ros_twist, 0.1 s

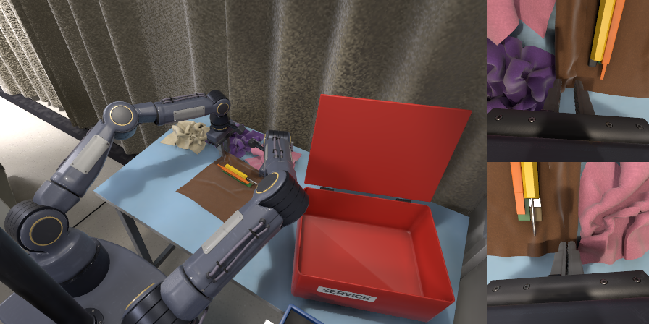R 653 -136 30, 17 13 -98, 98 0 17, 1. L 668 75 42, 3 -4 -100, -99 10 -4, 19. Base. Camera -18 -448 868, 59 37 -72, 54 -84 0

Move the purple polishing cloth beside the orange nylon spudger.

right_twist: {linear: {x: 0.000, y: 0.000, z: 0.000}, angular: {x: 0.00, y: 0.00, z: 0.00}}
right_gripper: {position: 0.000}
left_twist: {linear: {x: 0.005, y: -0.004, z: -0.021}, angular: {x: 0.00, y: 0.00, z: 0.00}}
left_gripper: {position: 0.019}
cmd_vel: {linear: {x: 0.000, y: 0.000}, angular: {z: 0.00}}
